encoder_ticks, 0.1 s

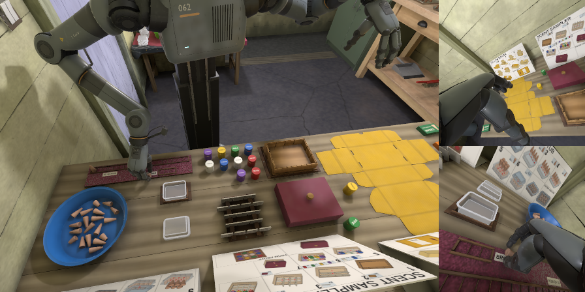R joints -32 67 -37 125 -20 -56 103, 303 -327 846, -2 1 -100, 88 -48 -2, 9, tips 17 28 124, 25 64 125, 6 44 74, -13 40 66. L joints -25 60 57 126 -107 92 -167, 371 420 1226, 1 0 -100, -98 -17 -1, 96, tips 17 13 122, 29 -106 123, 6 -107 125, -18 -107 121. Torso joints 787. Base. Camera 796 -207 1551, -59 21 -78, 35 94 -1
1682,2810,1623,3473,1824,1412,3215,9,17,28,124,25,64,125,6,44,74,-13,40,66,1762,2728,2693,3485,836,3094,149,96,17,13,122,29,-106,123,6,-107,125,-18,-107,121,787,0,0,2048

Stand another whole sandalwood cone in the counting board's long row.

1668,2826,1644,3472,1857,1454,3226,9,17,28,124,25,63,125,6,44,74,-13,40,66,1762,2728,2693,3485,836,3094,149,96,17,13,122,29,-106,123,6,-107,125,-18,-107,121,787,0,0,2048
